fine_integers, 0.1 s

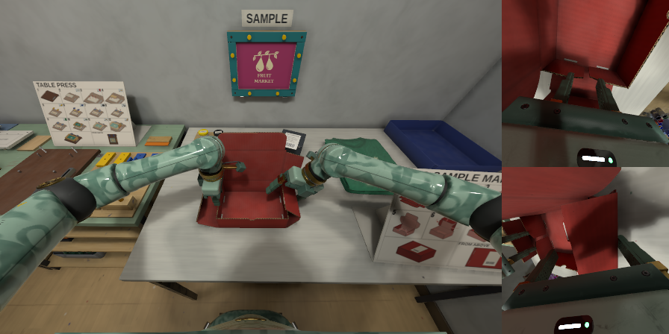R 467 -113 898, 9 48 -87, 5 -88 -48, 110. L 470 113 881, 1 1 -100, -100 1 -1, 42. Base. Head 0 47. Camera 144 0 1375, 69 0 -73, 0 -100 0
46668,-11319,89767,-26376,-291,-1402,11000,46984,11311,88100,-21962,22209,-13,4232,0,0,0,-16,8158

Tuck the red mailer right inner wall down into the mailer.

46717,-10109,91301,-24537,-374,-1304,9400,46835,11344,87139,-21984,22251,97,4365,2,5,0,-26,8148
